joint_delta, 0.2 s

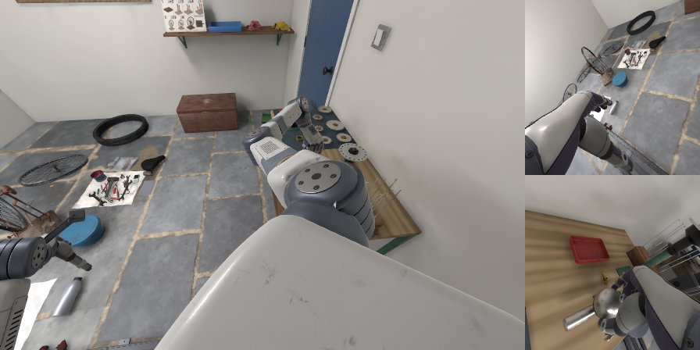R joints 59 35 93 57 -97 -96 101, 190 -746 104, 0 0 -100, -96 27 0, 36, tips 15 11 125, 15 81 126, 6 43 74, -10 40 66, -21 39 60. L joints 47 15 -49 91 17 -87 48, 622 49 144, 0 0 -100, -100 0 0, 96, tips 15 12 123, 21 -106 124, 4 -106 125, -13 -107 122, -28 -104 102. Torso joints 773. Base. Head -61 49. Camera 87 -70 662, 32 -58 -75, -88 -48 0

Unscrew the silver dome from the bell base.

R484421484633533619266483t501516498i501484498m500500497r500500497l501500497 L501500500500500499500500 B500500500 E500500
